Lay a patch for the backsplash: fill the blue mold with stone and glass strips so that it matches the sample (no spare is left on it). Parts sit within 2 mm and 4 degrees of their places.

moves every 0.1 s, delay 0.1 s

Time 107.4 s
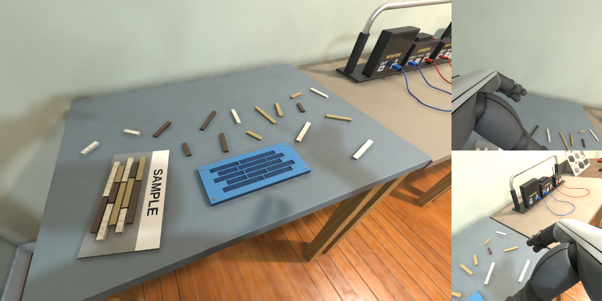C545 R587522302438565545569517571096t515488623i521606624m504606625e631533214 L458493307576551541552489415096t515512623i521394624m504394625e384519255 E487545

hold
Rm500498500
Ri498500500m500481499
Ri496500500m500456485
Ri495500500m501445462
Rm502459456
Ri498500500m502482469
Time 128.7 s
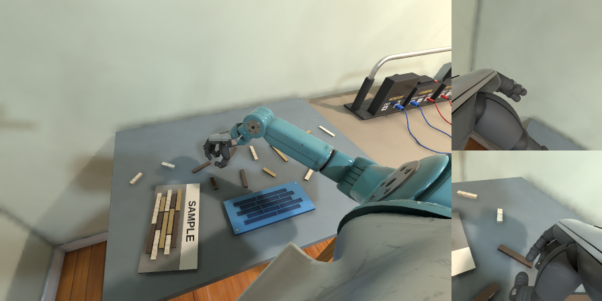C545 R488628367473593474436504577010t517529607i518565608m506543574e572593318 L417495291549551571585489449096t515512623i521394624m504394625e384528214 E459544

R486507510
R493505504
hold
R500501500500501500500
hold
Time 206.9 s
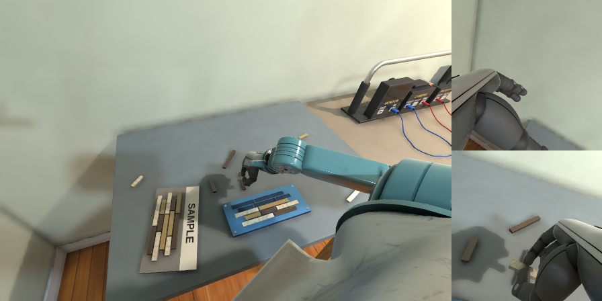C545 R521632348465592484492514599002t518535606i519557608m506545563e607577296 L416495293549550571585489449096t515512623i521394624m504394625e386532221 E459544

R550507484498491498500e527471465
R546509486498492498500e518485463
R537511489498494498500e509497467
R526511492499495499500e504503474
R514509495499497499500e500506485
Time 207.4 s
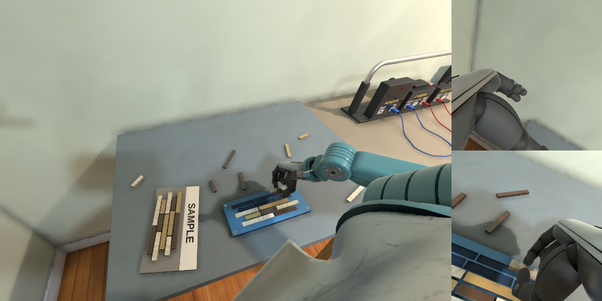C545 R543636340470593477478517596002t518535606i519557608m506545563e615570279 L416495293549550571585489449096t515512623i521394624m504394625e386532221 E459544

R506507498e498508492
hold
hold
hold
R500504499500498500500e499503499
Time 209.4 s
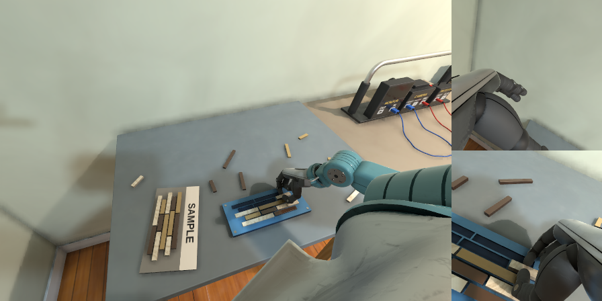C545 R545641340472593475474518595003t518534606i519557608m506545563e613576276 L416495293549551571585489449096t515512623i521394624m504394625e386532222 E459544

Rt500497500i500504500
Rt500496500i499505501
Rt500497501
Ri499505502
Rt500501500
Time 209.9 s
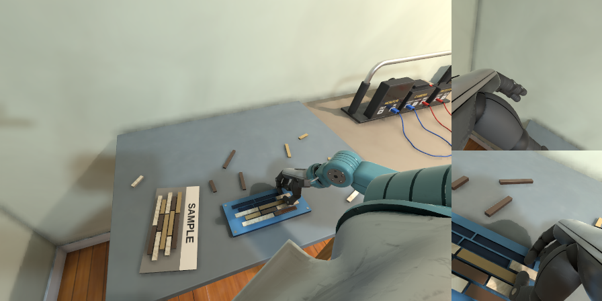C545 R545641340472593475474518595008t518529606i518560607m506545563e613576276 L416495293549550571585489449096t515512623i521394624m504394625e386532222 E459544

Rt500502500
hold
Ri499503502
Rt500497501i499507502m500500501
R501498501t500497500i499508501m500499505
R504493502t500498500i499508501m500499506
R510487507500503501500i499506501m500500506e502497495
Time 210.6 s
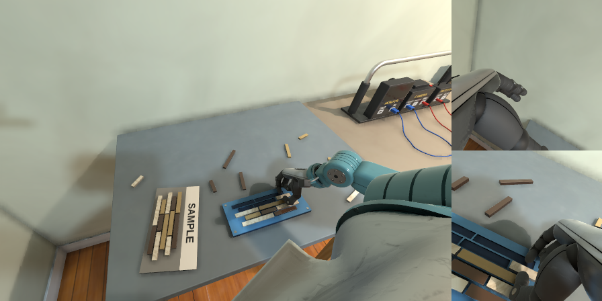C545 R546640340472593475474518595012t518529607i518566608m506544566e613575276 L416495293549551571585489449096t515512623i521394624m504394625e386532221 E459544

R519484510501505501500i500499500m500500506e500502486
R530484516502508501500i500496499m500500505e497509480
R539486521503510501500e495510482
R544490524503512501500m500500502e498505487
R546494525503512501500
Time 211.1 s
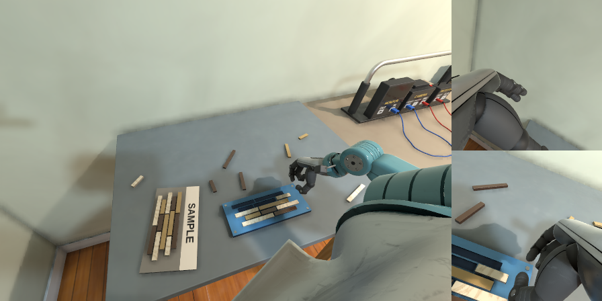C545 R560633348467593482487514598011t518529607i517566608m506544573e612578268 L416495293549550571585489449096t515512623i521394624m504394625e386532221 E459544

R547496525503512501500
R547497525503512501500
R546499525503513500500
R546501526504513500500
R546503526504513500500
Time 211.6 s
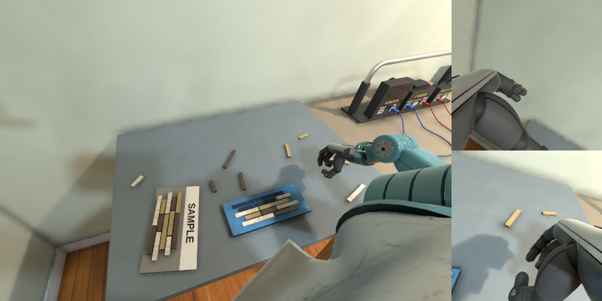C545 R584631362463593495509509599011t518529606i517566608m506544574e612578269 L416495293549550571585489449096t515512623i521394624m504394625e386532221 E459544

R545504526504512500500
R542505525503512499500
R538506524503511499500
R529508520503509499500
R520509515503507499500
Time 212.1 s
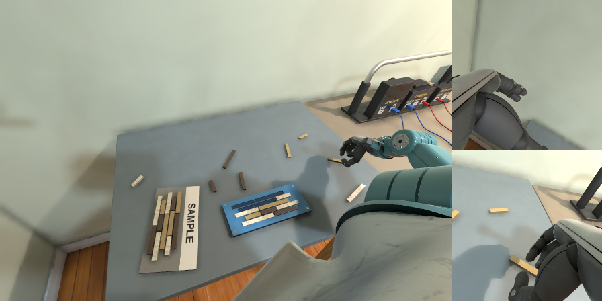C545 R606633375462592508529504596011t518529606i517565608m506544574e611580277 L416495293549551571585489449096t515512623i521394624m504394625e386532221 E459544

R510508509
R503505504
R500502502500501500500
hold
R500500500
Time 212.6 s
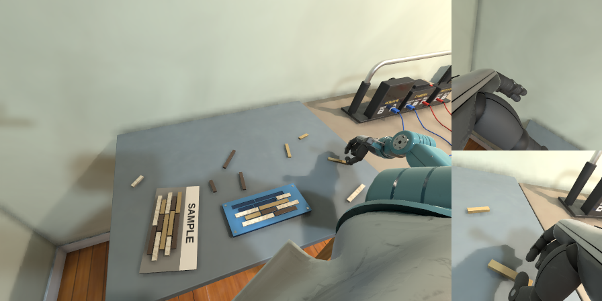C545 R610636379463592511534502594011t518529606i517565608m506544574e610581279 L416495293549551571585489449096t515512623i521394624m504394625e386532221 E459544

hold
R500501500
R497505501500501500500
R494509502500502500500t500502500i500497500
R493512503500503500500t500501499i500498499
R492513503t500503498i501496498m500500498
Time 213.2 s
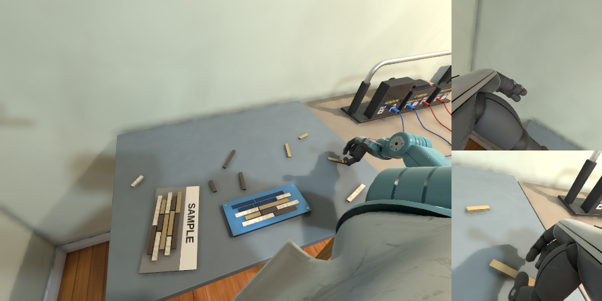C545 R608639379464592512536502593010t518530607i518564608m507544574e608583280 L416495293549551571585489449096t515512623i521394624m504394625e386532221 E459544

R493512502500501500500t500499500i500499500m499500500e497503503
R495509502500501500500t500501500i500498500m500500499
R497506501t500500501i500501501m500500501
hold
R500502500
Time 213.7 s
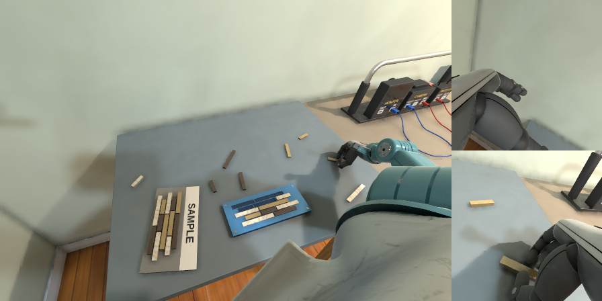C545 R606644380464592513538502593007t518531606i518563608m506544573e607584281 L416495293549551571585489449096t515512623i521394624m504394625e386532221 E459544

Rt500502500i500497500
R500500500t500505500i500495500
hold
Ri501495500
Rt500498500i500499500
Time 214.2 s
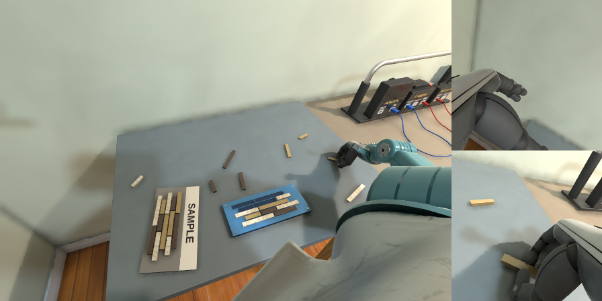C545 R606644380464592513538502593002t518535606i518559608m506544574e607584281 L416495293549551571585489449096t515512623i521394624m504394625e386532221 E459544

Rt500499499i500498499
Rt501502498i501496497m500500497
Rt501504497
R499499500m500500497
R499496500t500505498i501495498m500500497
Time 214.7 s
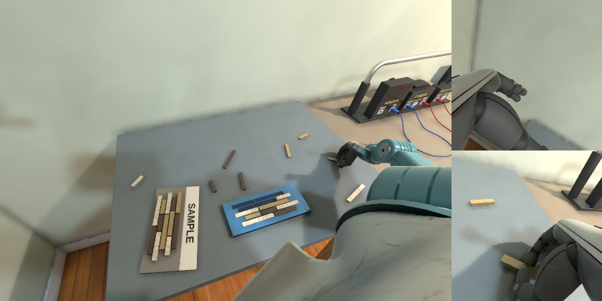C545 R606644380464592513538502593002t518534605i519558607m506544571e607584281 L416495293549551571585489449096t515512623i521394624m504394625e386532221 E459544

R498492499m500500497
R492486495500498500500m500500497
R484482490499496500500t500505498i500494497m500500497
R473481483498493500500t500506498m500500497
R463483478497491500500
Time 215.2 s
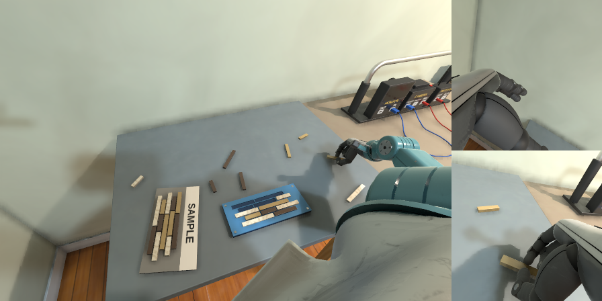C545 R601638377464593511534503594001t518534606i518557608m506544567e609582276 L416495293549551571585489449096t515512623i521394624m504394625e386532221 E459544

R457486475497489500500m500500497
R454489473497489500500
R453493472497488500500
R453496472496488501500i501494497m500501499e503496492
R453497472496488501500
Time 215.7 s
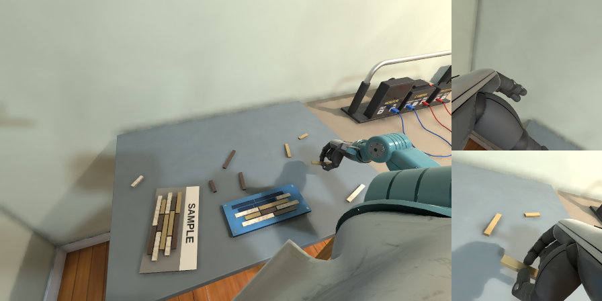C545 R578632363464593499516507599001t518535606i518557608m506544563e611581269 L416495293549551571585489449096t515512623i521394624m504394625e386532221 E459544

R452498472496488500500
R452500472497488499500
R453502472497488500500
R453504472496488500500
R453505473496488499500
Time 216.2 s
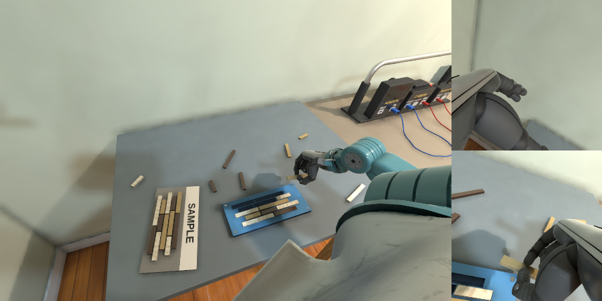C545 R553632348466593486495513599002t518535606i518557608m506545563e610582269 L416495293549551571585489449096t515512623i521394624m504394625e386532221 E459544

R456507474497489499500
R461509477498490499500
R469510482498492500500
R477510487498495500500
R487509492499497500500
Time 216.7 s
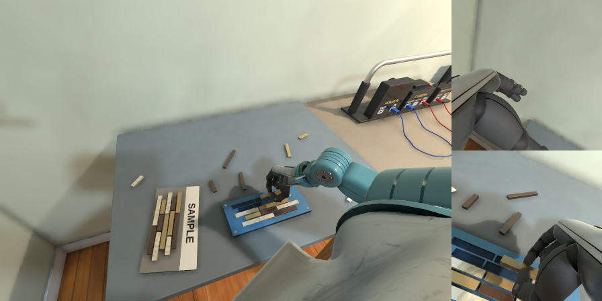C545 R533636336471593476478518596002t518535606i518558608m506545563e606587274 L416495293549551571585489449096t515512623i521394624m504394625e386532221 E459544

R495506497
hold
R500501500
hold
hold
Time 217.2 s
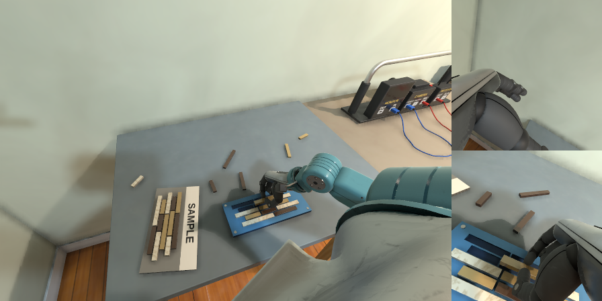C545 R531638334472593475476518595002t518535606i518558608m506545563e605588274 L416495293549551571585489449096t515512623i521394624m504394625e386532221 E459544

R501504500
R501507500500499499500
R501507500
R501505501
hold
